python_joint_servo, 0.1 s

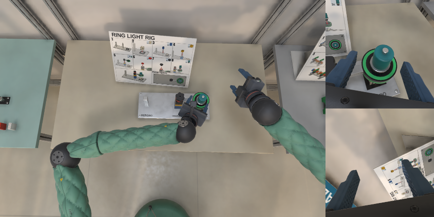R joints 121 52 -105 101 -105 52 155, 920 -268 339, 79 20 -59, -62 21 -76, 68. L joints 91 24 -80 105 45 -68 -120, 857 -131 208, 75 -36 -56, -44 -90 -1, 70. Torso joints 534. Base. Camera 587 29 1106, 25 0 -97, 4 -100 1
right.servo_j([2.107, 0.913, -1.839, 1.770, -1.838, 0.906, 2.704])
right.gripper.move(0.068)
left.servo_j([1.584, 0.414, -1.400, 1.830, 0.790, -1.193, -2.086])
left.gripper.move(0.070)
torso.move(0.534)
base.move(0.000, 0.000, 0.000)

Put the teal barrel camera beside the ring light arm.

right.servo_j([2.106, 0.913, -1.839, 1.768, -1.836, 0.905, 2.702])
left.servo_j([1.625, 0.429, -1.372, 1.811, 0.861, -1.200, -2.132])
